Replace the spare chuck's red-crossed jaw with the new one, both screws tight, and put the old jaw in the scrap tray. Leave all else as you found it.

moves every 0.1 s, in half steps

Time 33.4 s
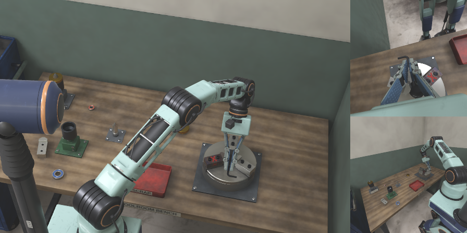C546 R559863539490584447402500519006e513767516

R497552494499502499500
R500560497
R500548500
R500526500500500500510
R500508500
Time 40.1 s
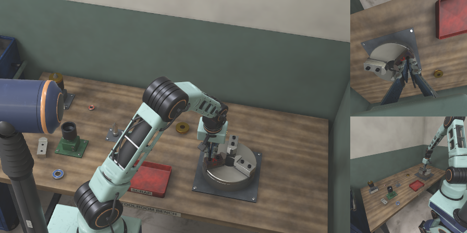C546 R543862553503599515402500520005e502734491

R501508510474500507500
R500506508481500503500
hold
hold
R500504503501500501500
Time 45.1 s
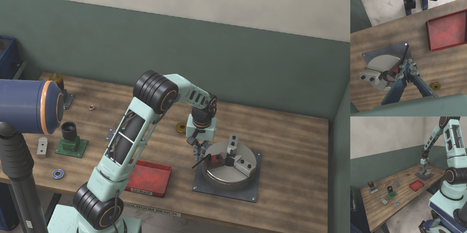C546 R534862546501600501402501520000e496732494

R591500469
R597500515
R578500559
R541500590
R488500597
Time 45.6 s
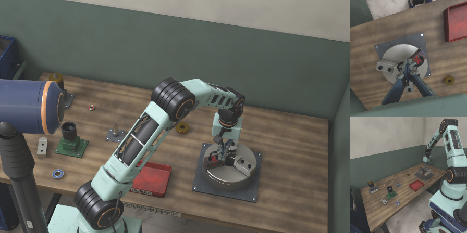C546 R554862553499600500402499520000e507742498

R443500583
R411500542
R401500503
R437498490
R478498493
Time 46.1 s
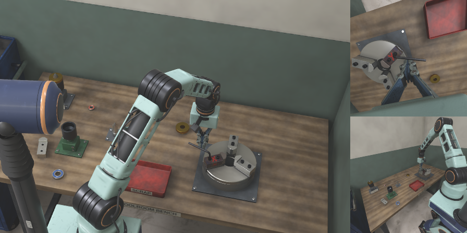C546 R535862563501600500402501519000e497739503

hold
hold
R482500457
R472502415
R505500401
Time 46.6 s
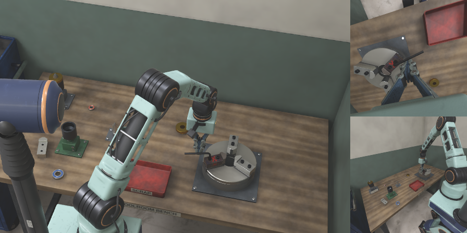C546 R532862554500600501402500520000e495734498

R547500412
R585500453
R601500495e555534499
R588500544e555550525
R560502578
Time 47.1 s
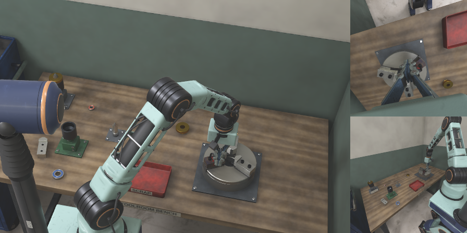C546 R552862546499600501402499520000e505738494

R520500582
R497496565
R493476531
R496460501501504499526
R484464485501524499500
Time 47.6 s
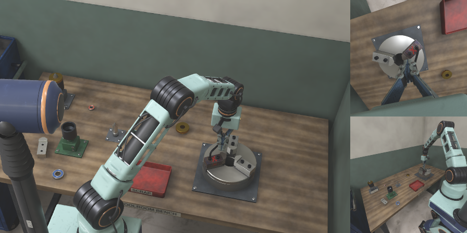C546 R553858559500600500402500521000e505742500

R464482481500546500500
R453494483500556500500
R456494484501554501500
R474496489500534503500
R492500497499512501500
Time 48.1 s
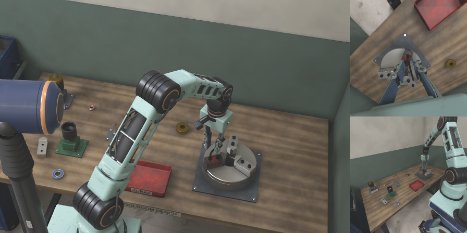C546 R544855554500600501419500559026e497735498

hold
R500500500
hold
hold
R503518497500500500492
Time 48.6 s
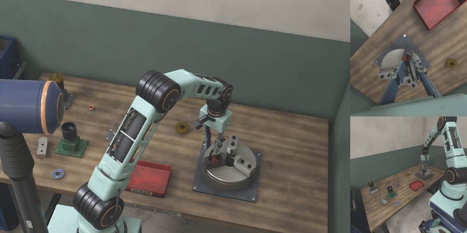C546 R544855554500600500420500559026e496735499

R503536494500502500500
R502536496
R500524500
R499512501500500500500
R500504500
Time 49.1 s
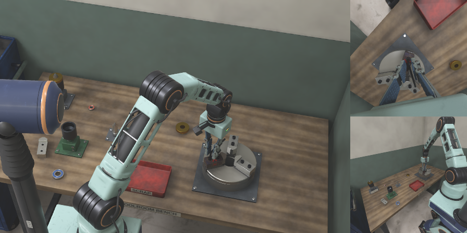C546 R544862554500600500420500560018e499738501

hold
R500500500500500500482
R500500500
hold
hold
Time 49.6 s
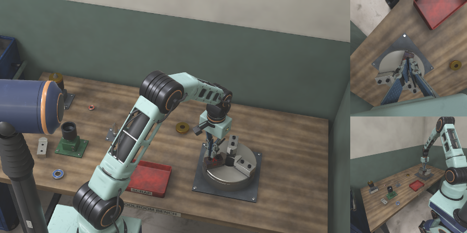C546 R544862554500600500420500560005e499738501

hold
hold
R500498497506500495500
R499494496510502491500
R500484497510508491500
R506476500506520492500
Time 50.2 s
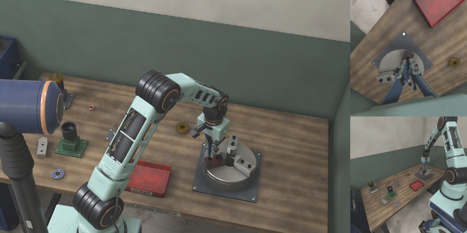C546 R544861553505600506422500562005e496734498

R517478504506548486500
R525486507511572479500
R525494507514570479500
R521498505514554482500
R513500502509530489500
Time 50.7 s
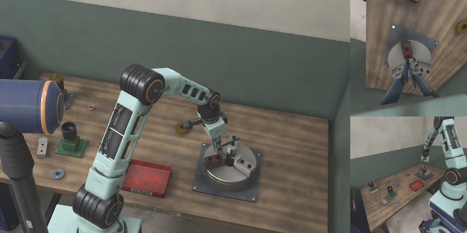C546 R550857555524597508464501593005e485732502

hold
hold
hold
R496518498504500486500
R494532497508500474500
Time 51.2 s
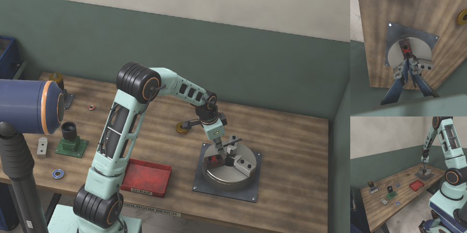C546 R550859555530595510468500595005e482732503

R493528498507500478500
R497516500
R500508503
R498506504
R499506501
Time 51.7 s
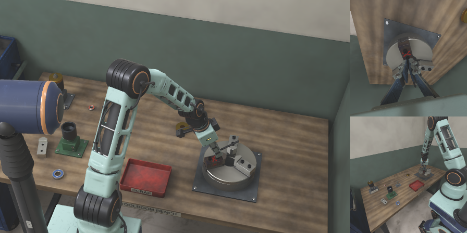C546 R549862555539591513468500595005e477733508

R499506499
R499508499
R499508499498500504500
R501508501493500517500
R507508502489500529500
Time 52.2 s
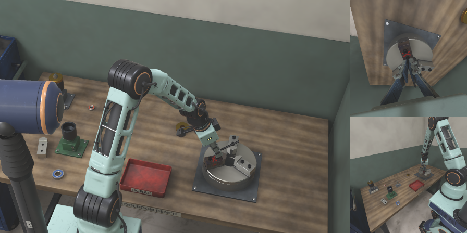C546 R549862555535593511468500595005e480733507

R510508502488500535500
R510508502491500532500
R507508502493500525500
R507508502495498518500
R503504500497498508500
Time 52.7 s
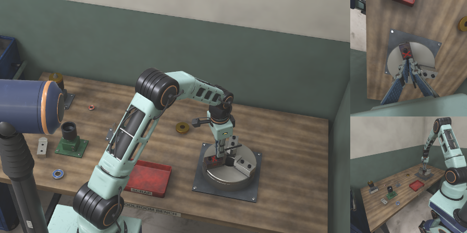C546 R551863556507600502468500595005e496739505

hold
hold
R500504500500500500511
hold
hold
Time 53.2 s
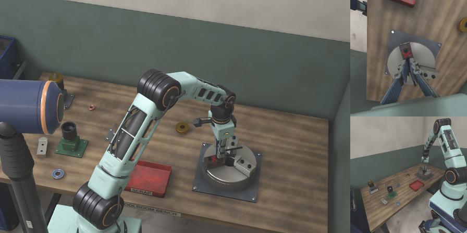C546 R552864555506600502468500595015e497740505

hold
R500494500
R500472500498500507500
R507452496496500514500e516498482
R543464482e535508482
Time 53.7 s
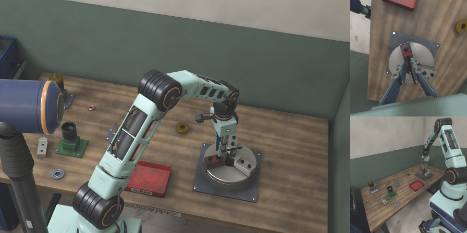C546 R552858555502600500468500595017e498740503

R574494468498500504483
R556524479
R521538505
R492526551
R473510584
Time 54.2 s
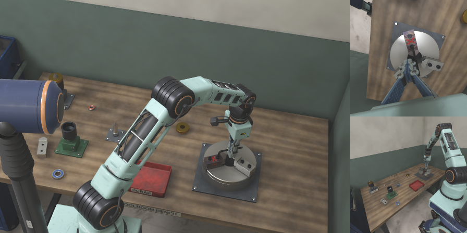C546 R562862556499600500468500595000e506747505

R439502579
R410500546
R403498491
R416498446
R455500414
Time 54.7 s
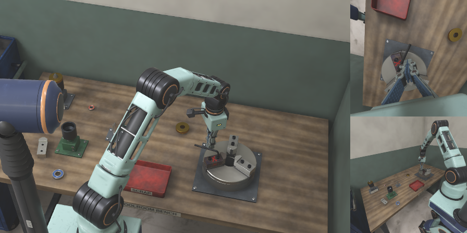C546 R541862561500600500468500595000e495740507

R501500400
R552500415
R586500446
R599500499
R588502544
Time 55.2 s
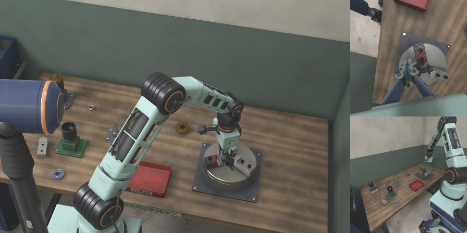C546 R552862544500600500468500595000e501739500

R552502582
R509502600
R456500591
R419500562
R402498511
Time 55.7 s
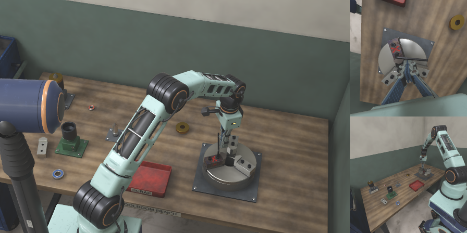C546 R553862566499600499468501595000e501748511

R407498463
R442498423
R484500401
R534500407e518478449
R574500433
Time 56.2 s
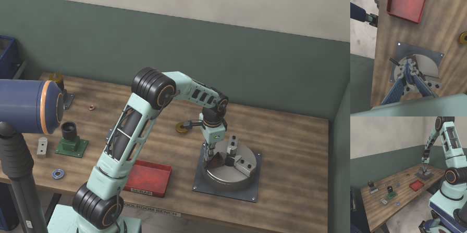C546 R543862548500600500468500595000e495735500

R596500481
R595500527
R564502571
R528502596
R472500598
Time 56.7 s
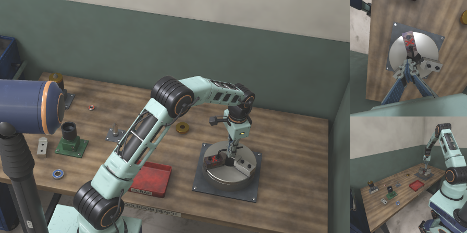C546 R562862557499600499468500595000e506747506

R430500574
R407500528
R402500481
R428498435
R467498406
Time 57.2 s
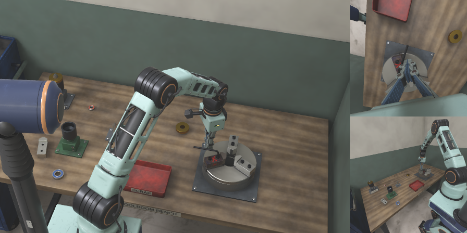C546 R540862560501600500468500595000e494739506

R519500405
R562500420
R591500464
R599500511
R579502558
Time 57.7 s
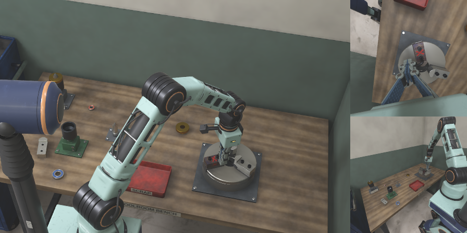C546 R556862546499600500468500595000e502740500

R542502589
R488500597
R453500585
R459500550
R484500518
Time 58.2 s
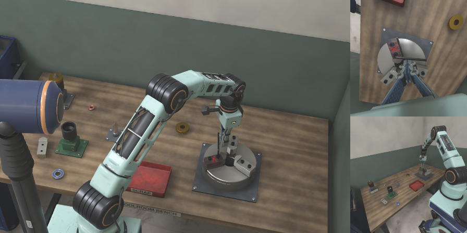C546 R555862567500600499468501595000e502749512

hold
hold
hold
R455500495
R413500481
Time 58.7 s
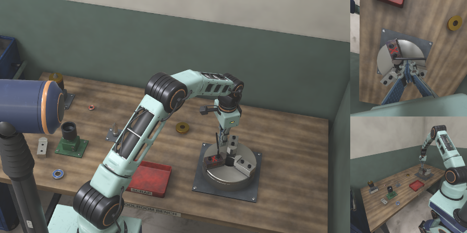C546 R552862566499600500468500595000e500747511

R411498449
R446498414e472444448
R502500401e501462445
R546500410
R582502450
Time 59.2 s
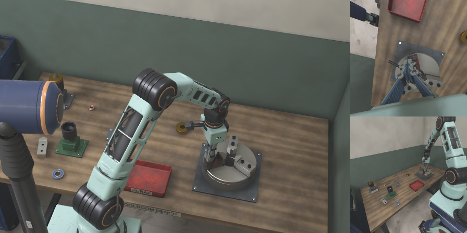C546 R544862546500600500468500595000e495735499

R598502489
R584502518
R552496531
R522476521
R500460506500504497526
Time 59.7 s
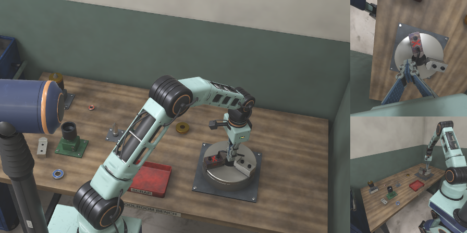C546 R561860549499600499468500595000e504743502

R481464509501524499500
R466482522500546500500
R460494531500556500500
R463496528500554500500
R478496517500534500500
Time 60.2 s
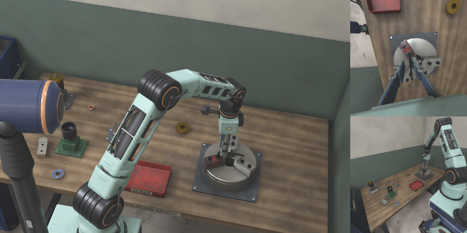C546 R553855554500600500505500600026e497739504

R491498508
hold
hold
R500520500500506500492
R499536499500512500500
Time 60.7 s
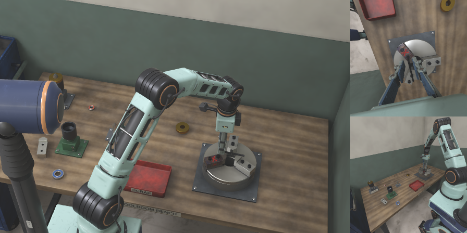C546 R552855555500600500511500599026e496740506

R500536500500510500500
R500524500
R500512500
hold
hold
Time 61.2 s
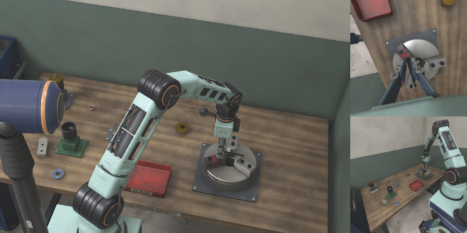C546 R552862555500600500517500599018e497742508

R500500500500500500482
hold
hold
hold
hold
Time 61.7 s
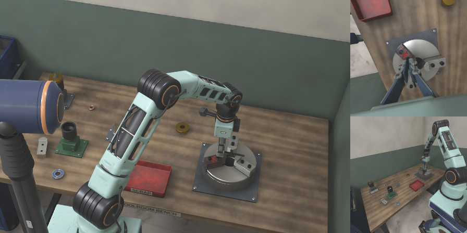C546 R552862555500600500517500599005e497742508

hold
R497498500499500493500
R494494500496498487500
R496484498496492490500
R500476492499480499500
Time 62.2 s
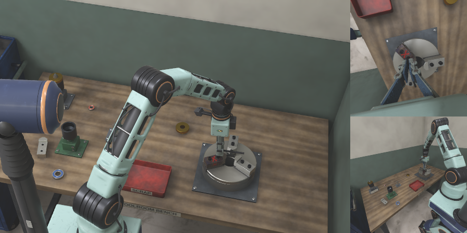C546 R551860555507600498513501599005e493740508

R507480475500454503500
R511486458500430503500
R511496444500416503500
R511502441500412503500
R513506437500408500500
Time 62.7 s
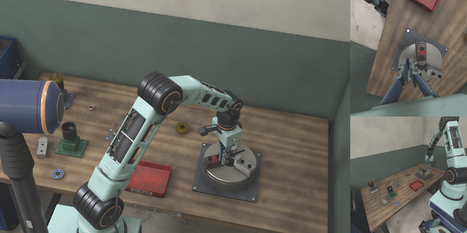C546 R554858542504600503446500584005e498735496

R513506440500410500500
R511512444501410499500
R511524452501412499500e537502448
R506550473501434499500
R502570490501456499500
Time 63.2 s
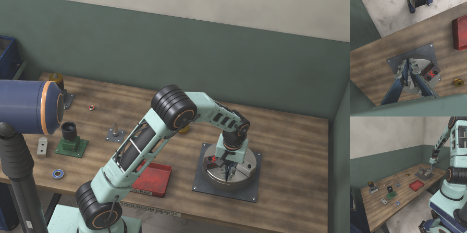C546 R557866530501600506404499526005e507735483

R499576499500478500500
R500568500
R500548500
R500526500
hold
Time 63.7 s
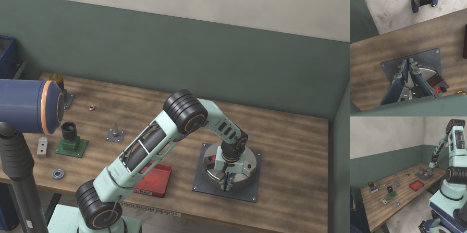C546 R557879530501600506402500520005e514742487

R500502500
hold
hold
R500502500500500500520
hold
hold
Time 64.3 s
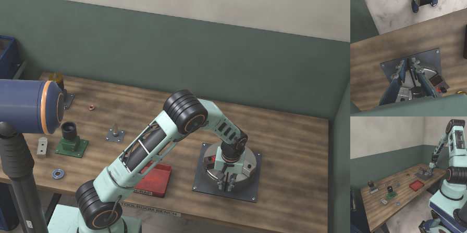C546 R557880530501600507402500520024e514742487

hold
hold
hold
R500486500500502500500
R500466500500508500500
R499442501499530501496
